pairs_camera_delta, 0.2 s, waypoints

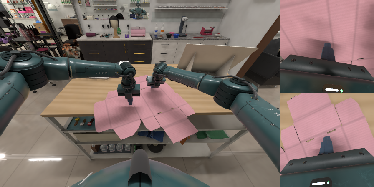R 86 -50 710, -10 35 93, 98 -15 16, 0. L -56 52 574, 0 72 69, 100 1 -1, 0. Base. Head 0 41. Camera 1296, 0 -75 -66

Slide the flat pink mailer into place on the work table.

R: position x=+0 y=+7 z=+7 rotation rx=+0.2 ry=+0.0 rz=+0.0 | L: position x=-3 y=+18 z=+8 rotation rx=-2.1 ry=-1.0 rz=-0.4 | base forward=+0 left=+0 turn_left=+0.0 | head pan=-0.1 tilt=+0.0
